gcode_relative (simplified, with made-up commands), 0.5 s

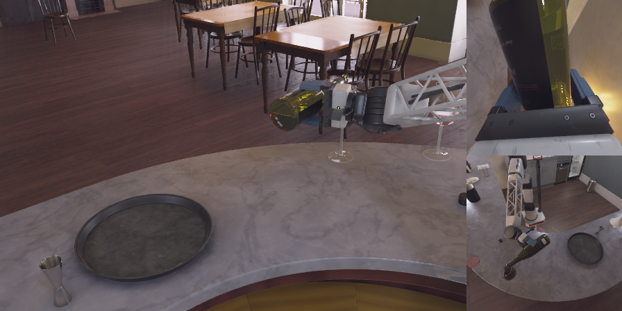R 894 -154 1302, 81 58 0, -1 1 100, 79. Camera 76 517 1709, 78 -43 -46, -51 -86 -6

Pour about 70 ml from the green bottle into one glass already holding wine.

G91 G1 X0.1 Y0.0 Z1.2 A0.7 B0.2 C0.0 S69.1
